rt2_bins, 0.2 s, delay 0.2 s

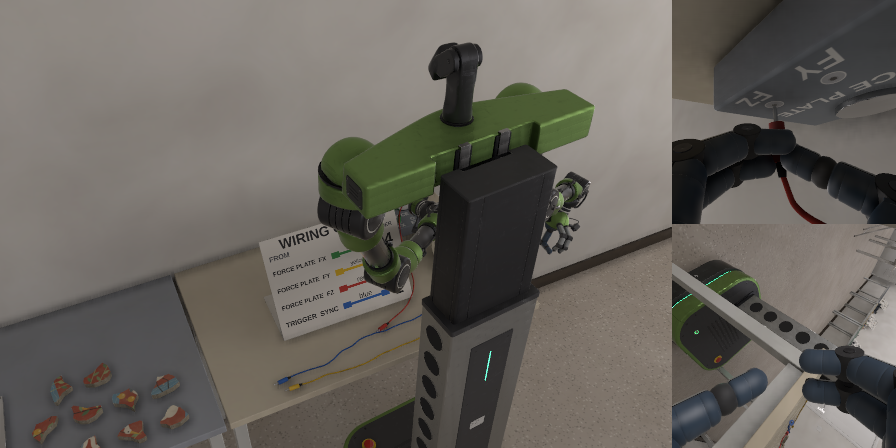R 188 -593 -8, -62 60 -51, -67 -7 74, 22, tips 0 -20 129, 12 19 130, -12 19 131. L 519 -306 77, 59 -55 -60, 77 61 20, 0, tips 0 6 128, 12 -1 127, -12 -12 132. Base. Camera -890 757 1487, 68 -35 -65, -48 -88 -3

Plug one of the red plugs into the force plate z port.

0 128 128 128 128 128 128 212 128 128 128 128 128 128 128 128 128 128 128 127 128 128 128 255 128 128 128 128 128 128 128 128 128 128 128 128
